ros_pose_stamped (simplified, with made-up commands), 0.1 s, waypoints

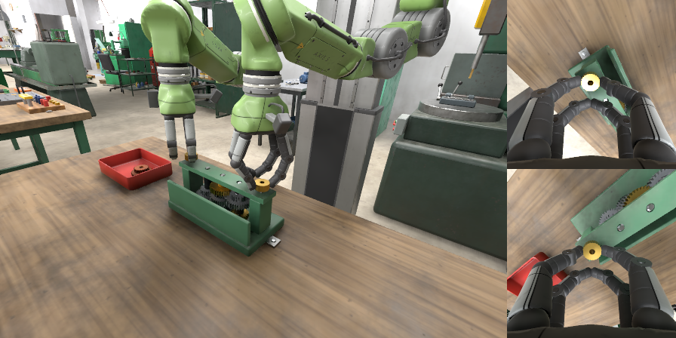R 520 -116 963, 0 0 -100, 58 82 0, 22, tips 18 -17 146, 18 20 147, -18 5 142, -18 -6 142. L 501 76 963, 0 0 -100, 83 -55 0, 21, tips 18 17 146, 18 -21 147, -18 -6 142, -18 5 142. Base. Camera 832 311 1176, -72 -54 -44, -61 79 3
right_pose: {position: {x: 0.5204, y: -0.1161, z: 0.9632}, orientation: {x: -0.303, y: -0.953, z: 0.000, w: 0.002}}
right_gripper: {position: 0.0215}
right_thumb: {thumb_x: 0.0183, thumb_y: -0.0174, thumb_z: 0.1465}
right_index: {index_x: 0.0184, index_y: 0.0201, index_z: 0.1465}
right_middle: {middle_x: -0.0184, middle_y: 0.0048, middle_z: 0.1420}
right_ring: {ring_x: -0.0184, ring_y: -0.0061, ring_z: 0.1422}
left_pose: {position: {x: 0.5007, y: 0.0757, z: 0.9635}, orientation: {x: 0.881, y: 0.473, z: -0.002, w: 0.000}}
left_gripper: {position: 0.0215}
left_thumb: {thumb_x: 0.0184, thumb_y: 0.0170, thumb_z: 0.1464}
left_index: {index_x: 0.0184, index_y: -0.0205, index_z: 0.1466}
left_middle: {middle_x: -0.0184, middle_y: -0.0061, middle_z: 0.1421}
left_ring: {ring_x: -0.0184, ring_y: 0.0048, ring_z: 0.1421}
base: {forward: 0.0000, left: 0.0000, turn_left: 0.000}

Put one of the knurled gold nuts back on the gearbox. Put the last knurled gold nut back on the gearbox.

right_pose: {position: {x: 0.5069, y: -0.1215, z: 0.9632}, orientation: {x: -0.690, y: -0.724, z: 0.000, w: -0.001}}
right_gripper: {position: 0.0075}
right_thumb: {thumb_x: 0.0184, thumb_y: 0.0019, thumb_z: 0.1378}
right_index: {index_x: 0.0184, index_y: -0.0090, index_z: 0.1336}
right_middle: {middle_x: -0.0184, middle_y: -0.0085, middle_z: 0.1352}
right_ring: {ring_x: -0.0184, ring_y: 0.0071, ring_z: 0.1350}
left_pose: {position: {x: 0.4910, y: 0.0884, z: 0.9635}, orientation: {x: 0.999, y: 0.037, z: -0.002, w: -0.001}}
left_gripper: {position: 0.0072}
left_thumb: {thumb_x: 0.0183, thumb_y: -0.0019, thumb_z: 0.1378}
left_index: {index_x: 0.0184, index_y: 0.0073, index_z: 0.1344}
left_middle: {middle_x: -0.0184, middle_y: 0.0072, middle_z: 0.1350}
left_ring: {ring_x: -0.0184, ring_y: -0.0081, ring_z: 0.1347}
base: {forward: -0.0004, left: 0.0001, turn_left: 0.000}
